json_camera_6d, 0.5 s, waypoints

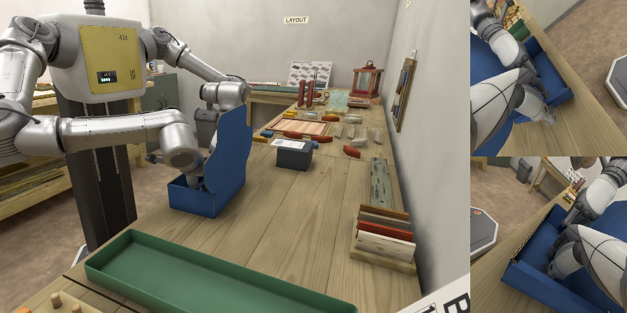R -92 120 775, 2 91 42, 37 -40 84, 6, tips 17 35 122, 18 67 123, 7 47 80, -11 44 72. L -40 34 887, 10 80 59, 36 -58 73, 1, tips 18 -39 121, 20 -65 122, 7 -48 71, -11 -45 63. Base. Camera 407, 0 -93 -37
{"right": {"position": [-0.092, 0.120, 0.775], "rotation": [-0.927, -0.142, 0.346, 0.374, -0.397, 0.838], "gripper": 0.006, "thumb": [0.017, 0.035, 0.122], "index": [0.018, 0.067, 0.123], "middle": [0.007, 0.047, 0.080], "ring": [-0.011, 0.044, 0.072]}, "left": {"position": [-0.040, 0.034, 0.887], "rotation": [-0.926, -0.143, 0.349, 0.364, -0.583, 0.726], "gripper": 0.001, "thumb": [0.018, -0.039, 0.121], "index": [0.020, -0.065, 0.122], "middle": [0.007, -0.048, 0.071], "ring": [-0.011, -0.045, 0.063]}, "base": [0.000, 0.000, 0.000]}

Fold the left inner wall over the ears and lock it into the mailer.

{"right": {"position": [-0.095, 0.133, 0.783], "rotation": [-0.927, -0.147, 0.344, 0.374, -0.393, 0.840], "gripper": 0.011, "thumb": [0.017, 0.035, 0.124], "index": [0.016, 0.075, 0.128], "middle": [0.007, 0.047, 0.080], "ring": [-0.011, 0.044, 0.071]}, "left": {"position": [-0.040, 0.034, 0.886], "rotation": [-0.927, -0.141, 0.349, 0.367, -0.548, 0.752], "gripper": 0.000, "thumb": [0.020, -0.064, 0.110], "index": [0.023, -0.044, 0.111], "middle": [0.007, -0.048, 0.070], "ring": [-0.011, -0.045, 0.062]}, "base": [0.000, 0.000, -0.001]}
